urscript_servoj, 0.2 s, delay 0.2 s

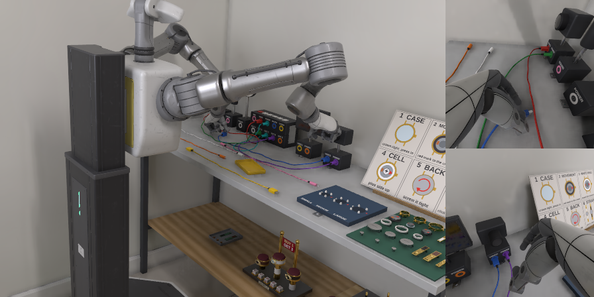R joints 102 78 -107 117 -133 52 -41, 645 -279 146, 40 42 -81, 72 -70 0, 22, tips 15 24 122, 17 77 124, 7 47 80, -11 44 71. L joints 98 51 -117 102 -115 76 18, 630 282 21, 61 -4 -79, 22 -95 22, 4, tips 18 -37 121, 18 -67 124, 7 -47 80, -11 -44 72. Torso joints 635. Base. Camera -718 -1358 655, 60 73 -32, 78 -62 6
servoj([1.7737, 1.3645, -1.8713, 2.0402, -2.3216, 0.9074, -0.7212]) # right
rq_move(200) # right
set_thumb([0.015, 0.024, 0.122]) # right
set_index([0.017, 0.077, 0.124]) # right
set_middle([0.007, 0.047, 0.080]) # right
set_ring([-0.011, 0.044, 0.071]) # right
servoj([1.7046, 0.8871, -2.0408, 1.7867, -2.0083, 1.3283, 0.3099]) # left
rq_move(246) # left
set_thumb([0.018, -0.037, 0.121]) # left
set_index([0.018, -0.067, 0.124]) # left
set_middle([0.007, -0.047, 0.080]) # left
set_ring([-0.011, -0.044, 0.072]) # left
set_torso([0.635])
set_base([0.000, 0.000, 0.0000])

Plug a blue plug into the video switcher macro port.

servoj([1.7748, 1.3641, -1.8712, 2.0395, -2.3198, 0.9078, -0.7224]) # right
rq_move(201) # right
servoj([1.6976, 0.8704, -2.0377, 1.7750, -2.0057, 1.3313, 0.3135]) # left
rq_move(234) # left
set_thumb([0.016, -0.031, 0.124]) # left
